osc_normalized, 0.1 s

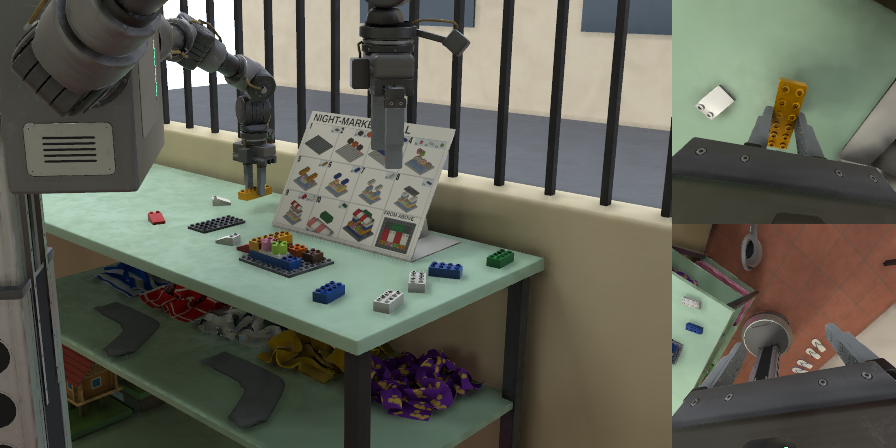R 460 -292 363, 0 0 -100, 0 -100 0, 110. L 288 799 54, 0 1 -100, 74 -67 0, 31. Base. Camera 301 -1313 560, 9 96 -27, 100 -9 0

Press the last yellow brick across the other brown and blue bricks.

[0.000, 0.000, 0.000, 0.000, 0.000, 0.000, -1.00, -0.052, -0.145, 0.038, -0.001, 0.001, -0.013, 1.00, 0.000, 0.000, 0.000]
